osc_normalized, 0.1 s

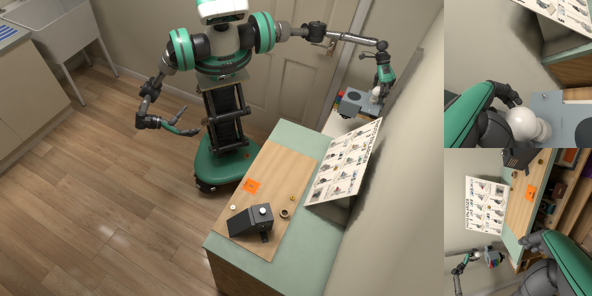R 347 -249 1103, -22 96 16, 71 27 -65, 96, tips 15 -12 123, 21 106 124, 4 106 125, -13 107 122, -28 104 102. L 397 714 1012, 9 8 -99, -98 21 -7, 61, tips 15 -9 125, 24 -84 125, 6 -85 125, -10 -40 66, -21 -39 59. Base. Camera 1228 -334 2064, -57 14 -81, 29 96 -4

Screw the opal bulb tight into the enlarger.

[0.000, 0.000, 0.000, 0.000, 0.000, 0.000, -1.00, 0.000, 0.000, 0.000, 0.000, 0.000, 0.000, 0.000, 0.000, 0.000, 0.000, 0.000, 0.000, 0.000, 0.000, 0.000, 0.000, 0.000, 0.000, -0.027, -0.020, 0.247, -0.27, 0.000, 0.000, 0.000, 0.000, 0.000, 0.000, 0.000, 0.000, 0.000, 0.000, 0.000, 0.000, 0.000, 0.000, 0.000, 0.000, 0.000, 0.000]
